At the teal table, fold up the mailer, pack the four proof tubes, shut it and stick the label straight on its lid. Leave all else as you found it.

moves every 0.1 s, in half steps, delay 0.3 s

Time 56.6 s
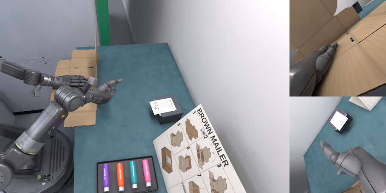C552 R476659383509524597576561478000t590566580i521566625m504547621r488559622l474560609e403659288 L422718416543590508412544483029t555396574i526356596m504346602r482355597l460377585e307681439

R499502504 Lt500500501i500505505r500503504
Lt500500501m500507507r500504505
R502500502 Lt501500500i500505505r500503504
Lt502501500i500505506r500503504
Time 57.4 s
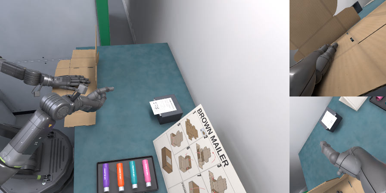C552 R467658375507526596571566477000t590566580i521566625m504547621r488559622l474560609e398658279 L422718416543590509412544483029t555396574i527357596m504347601r482355597l460377585e307681439

R478512497467464462500 L498496502499500514500
R478510497467464462500 L498496502497500514500t498499500i499503503m500505505
R478510497468464460500 L496494501497500512500t500499500m500504504
R476510497470464460500 L496492501497500512500
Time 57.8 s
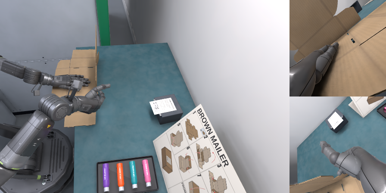C552 R465660374499536593582553480000t590566580i521566625m504547621r488559622l474560609e399656275 L422717416541591508411542483029t557397574i527358598m505348603r483356599l460377585e308681440

R474510498469464462500 L496490501497500512500t499500500i500500501r500499498
R474512498467464462500 L498486502498500510500t499500500i500499500m500502502r500498497
R473512500467464462500 L498486502498500508500i500497497r500498496
R474512498467464462500 L498484502499500506500i500499498r500496495
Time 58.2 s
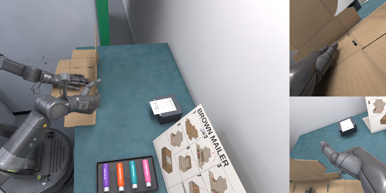C552 R459664373489560579598522497000t590566580i521566625m504547621r488559622l474560609e399651271 L421715416536593508409537482026t556396574i526360601m504350606r483359603l460377585e309681441

R474510498469464462500 L498482500499500506500m500496496
R472512498469464462500 L498482500m500495495
R472512498469464462500 L500482500499500504500i501496495m500496495
R470514497469466462500e505482489 L499482504499500506500
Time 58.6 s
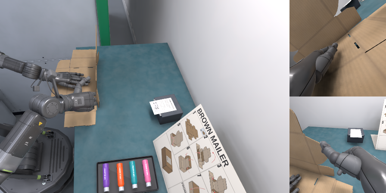C552 R454667371490579560598497520000t590566580i521566625m504547621r488559622l474560609e400647268 L420712416532595507407532482026t555396574i526359600m504352608r483360603l460377585e311681443

R468514497473468465500 L502474511498502510500
R462516496481474473500 L508456530495506521500e550492544
R457518492492482482500 L515434551495510534500i500501500e582484563
R452520487500488490500 L520418566495512542500i500497496e607474571
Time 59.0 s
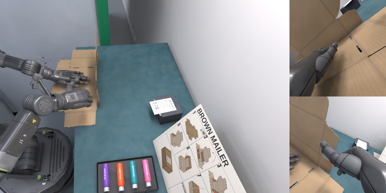C552 R449670370499590543588481543000t590566580i521566625m504547621r488559622l474560609e401644265 L420709416529596506406530482027t555396574i526360602m504347603r483359602l460377585e313681443

R454518488503492495500 L519418564495514542500
R471510492 L511444541496510528500
L503476515
hold
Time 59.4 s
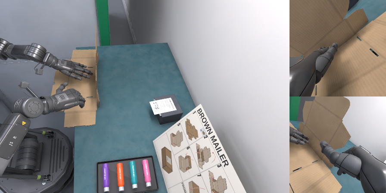C552 R442673368510594533576471559000t590566580i521566625m504547621r488559622l474560609e397643261 L421700423513599502402513486027t555396574i526361602m504347602r483359602l460377585e327678454

Li500501500
Li500497496
hold
R500500502
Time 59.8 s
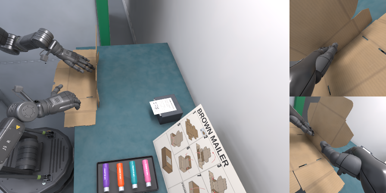C552 R437675367510593535574470560000t590566580i521566625m504547621r488559622l474560609e394643259 L423691430496600500400496491028t555396574i526359600m504347602r483359602l460377585e337675459

R501502504 L502502502
Li500501500
Li501497496
R500498500
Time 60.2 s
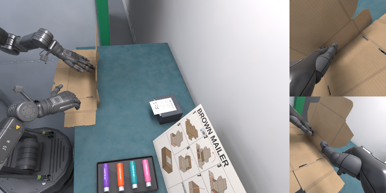C552 R437675367510593535574470560000t590566580i521566625m504547621r488559622l474560609e394643259 L423691429497600500400497491028t555396574i526359600m504347602r483359602l460377585e337675459

hold
Li500497496
Rt491486518m500519505r500507500l500507500 Li500501500
Rt474473533i500506500m500525504r500513500l501513500 Li500497497
Rt450462539i500511500m501526503r500517500l501517500
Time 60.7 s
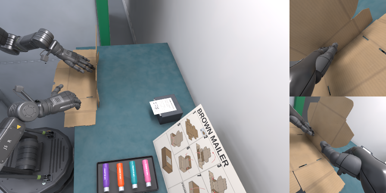C552 R437676367510593535574470560000t590566580i521566625m504547621r488559622l474560609e395644259 L423691430497600500400497491028t555396574i527359600m504347602r483359602l460377585e337675459

Rt435460526i500514500m501521500l500517500
Rt453472513i500517500m500512501r500514500l500516500 Li500500499
Rt477478503i500518500m500517500r500518500l500514499 Li500500499
Rt492477499i500517500m500519500r500518500l500513497 Li500500499
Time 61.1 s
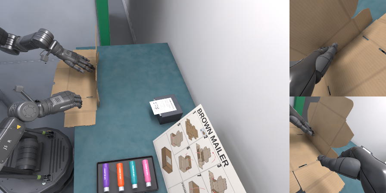C552 R437676367510593535574470560016t565540613i521571625m504570625r487571622l473573609e395644259 L423691430497600500400497491028t555396574i527358600m504347602r483359602l460377585e337675459

Rt495481499i500517499m500521500r500517499l500514494 Li500497496
Rt497486499i500512499r500515499l500511495
Rt499490498m500507500l499508496 Lt501500500
Rt500494498 Lt512509505i500501501m500503503
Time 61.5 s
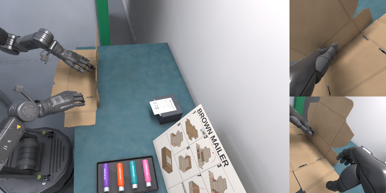C552 R437676367510593535574470560072t519506626i521594626m504592626r487592622l472592608e394644259 L423691430497600500400497491028t555396574i526360601m504347602r483359602l460377585e337675459

Lt523535522i497514512m500514512r501503503l501502502
Lt512565540i496524519m499525517r502512510l504506507
Lt476586545i496524516m499535518r504526516l508512512
Lt441583529i498518509m500528510r503528513l509513513
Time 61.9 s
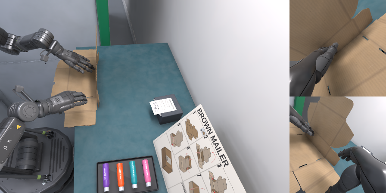C552 R437676367510593535574470560096t515490624i521605624m504606626r487607621l472604603e394644259 L423691430497600500400497491029t558398575i526360601m504348602r483359602l460377585e337675459

Lt448555510i499512505m500521505r502520507l507509508
Lt472528498m500510502l503504503
Lt490510497l502505503
Lt494503499
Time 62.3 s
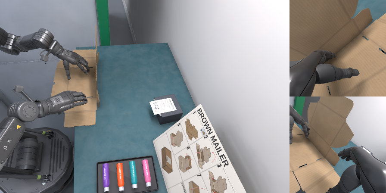C552 R437676367510593535574470560096t515488623i521605624m504606626r487607621l472604602e394644259 L423691430497600500400497491084t548485625i522388622m504384623r487385620l468388596e337675459

Ll502503502
Rt500504502i500497501m500499500r500498500l500499500 Ll501500501
R493500503503502497500t500512501i500489501m500494499r500493500l501495503 L505502505500516500500
R483504504503506495500t500517501i500485501m500489499r500488500l501492504 L510506508498538500500
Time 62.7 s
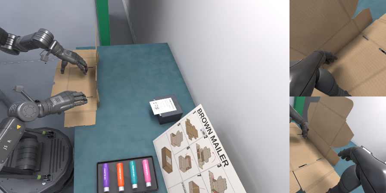C552 R437676367510593535574470560096t515488623i521605624m504606626r487607621l472604602e394644259 L423691430497600500400497491096t517512623i521394624m504393625r487393621l471395601e337675459

R476506505504510493500i500488500m500488500r500488500 L515508514498554498500
R474504506504512493500i500490500m500487500r500488500l500493503 L517506514498560498500
R474504506504512493500t500505500i500495500m500489500r500495500l500493503 L519506515498560498500
R476504505506510493500i500496500m500495500r500495500l500492502 L518508512498558500500
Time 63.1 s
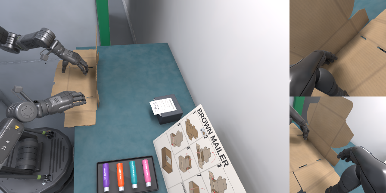C552 R436676367512593536574467558083t515499624i521594626m504600625r487599621l472600605e393645259 L424692430496600500400496502096t515512623i521394624m504393625r487393621l472397603e336674462

R477506503506510493500i500499500m500500501r500496500 L518508512498558500500
R476506505504512493500t500508500i500496500m500499500r500496500 L518506512498560498500
R476506505504512493500t500501500i500499500m500499500 L518506512498558498500
R476504505504510491500m500497500 L518508512498558498500
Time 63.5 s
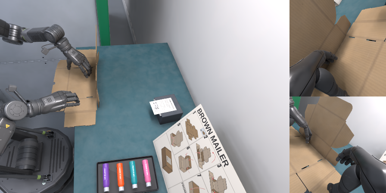C552 R431677368520591537577462551063t515508624i521586625m504586625r487589621l472590609e387652260 L428694433497600501410497543096t515512623i521394624m504393625r487393621l472397603e339667471

R474504505504510491500 L520508513498560500500
R474504505504512493500m500499500 L518508512498560500500
R474506506506510493500 L516508510498556498500
R472512508506508491500e461526512 L514512509498552498500
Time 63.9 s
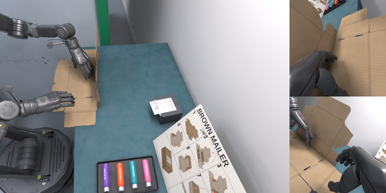C552 R427678369528588538578456544059t515511624i521583625m504585625r488585621l473587609e381658262 L431695435499600501434498575096t515512623i521394624m504393625r487393621l472397603e346662476

R458526515508502483500e445524506 L511522507500536500500
R444542522509494477500e430524503 L505534503500518500500
R451538520506490481500e438516501 L500530500
R473518510e469508499
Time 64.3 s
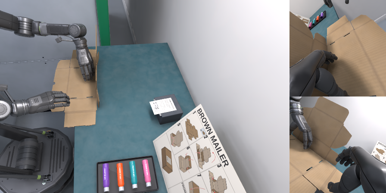C552 R422680371535585539579450537060t515510624i521584625m504584625r488585621l473587609e373664265 L435698438500600500468500595096t515512623i521394624m504393625r487393621l472397603e356658475

hold
Lm501500502
R504500499500500500500 Lt501500500
Lm500500502
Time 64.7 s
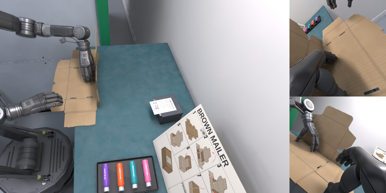C552 R413686374543578544571440537060t515509624i521584625m504584625r488585621l473587609e362668266 L436701438501600498476502597096t514512623i521394624m503393624r487393621l472397603e358658473

Lt501500500
hold
L498516500
R504500499
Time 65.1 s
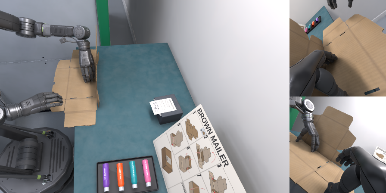C552 R413686374543578545571440537060t515509624i521584625m504584625r488585621l473587609e362668265 L436701438502600498476502597096t515512623i521394624m504394625r487393621l472397603e358658473

hold
R504500499
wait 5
R478522516507494487500 Lt501499500
R451546534512486472500e431520515 Lm499499501
R434562547516480467500e427524525
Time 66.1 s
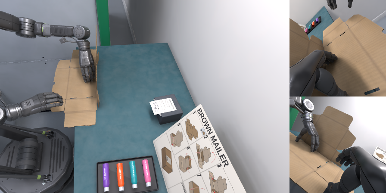C552 R414686374543578544571440537060t515509624i521584625m504584625r488585621l473587609e362667265 L436701438502600498476503597096t515513623i521394624m504394625r487393621l472397603e358658473

R439556554517478469500e463522529
R453544563518470473500 Lt501498500
R472532572520464476500
R494520572517466481500 Lt501498500
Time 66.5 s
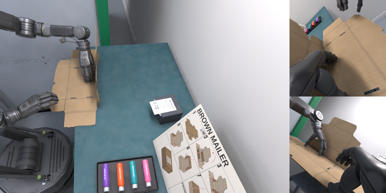C552 R405694381552566555555426538060t515509624i521584625m504585625r488585621l472587609e352671268 L436701438502600498476503597096t515512623i521394624m504394625r487393621l472397603e358658473

R510510564513472487500 Lt501497501
R529500552508484492500 Lt500496501
R541498538505494497500
R532496522502498498500
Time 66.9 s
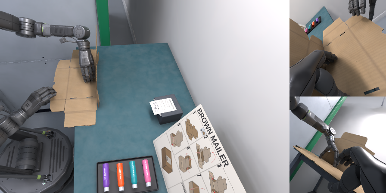C552 R399700396547550573534414538060t515509624i521584625m504585625r488585621l472587609e360674276 L436701438502600498476503597096t516511622i521394624m504393625r487393621l472397603e358658473

R515498507
hold
Rt499500500
Lm499500501
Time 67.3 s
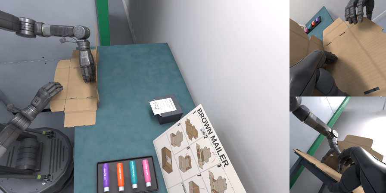C552 R405700403544546577529412537060t516509624i521584625m504585625r488585621l472587609e369676283 L436701438502600498476503597096t516510623i521394624m504393625r487393621l472397603e358658473

R504492499500500502500 Lm499501501
R506462501497502505500
R507434504492502507500
R513434505490504508500t499502501e425518506
R520452504490508510500e417522522
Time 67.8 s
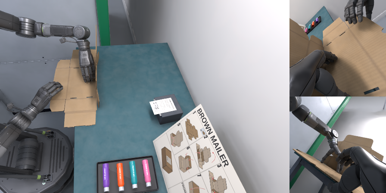C552 R405699403544547576530412537061t515508624i521584625m504585625r488585621l472587609e369676283 L436701438502600498476503597096t516510623i521394624m504393625r487393621l472397603e358658473

R524464503490512510500t499505501e442518528
R525464506490512508500t500507500 Lt499496501
R537468510484518515500 Lm501501501
R550472513478528524500t500508500
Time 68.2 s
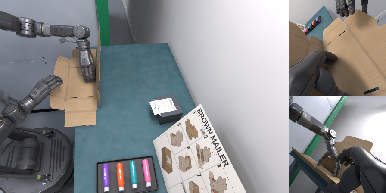C552 R407689404544554572536416541064t515505624i521584625m504585625r487585621l472587609e357679284 L436700438502600498476502597096t516511623i521394624m503393625r487393621l472397603e358658473

R561478514473536531500t500510500
R568486515472540535500t500512500 Lm501501502
R573496514475540538500t500513500e559502595
R575506511478540536500t500514500e555496594 Lm502502502
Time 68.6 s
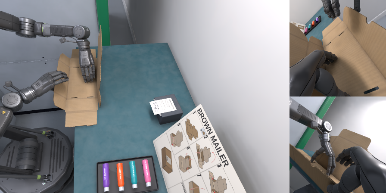C552 R413683405546565560550425543066t515503624i521584625m504585625r487585621l472587609e364679289 L436700438502600499476502597096t516510623i521394624m503393625r487393621l472397603e358658473

R572516508482534535500t501514500e544494586
R566526507484528533500t501513500e533492573
R556532504487520530500t501512499
R549532503490512525500 Lm503504501
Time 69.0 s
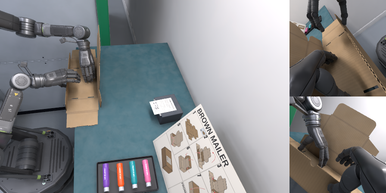C552 R428683407538586533580451535062t514507624i521584625m504585625r487585621l472587609e375680306 L436701438502600498475502597096t516509623i521394624m502392626r487393621l472397603e358658473

R539534500492508519500t501509499
R533534499492504517500 Lm504505501
R527534498495502513500t501510500
R521532497497502505500
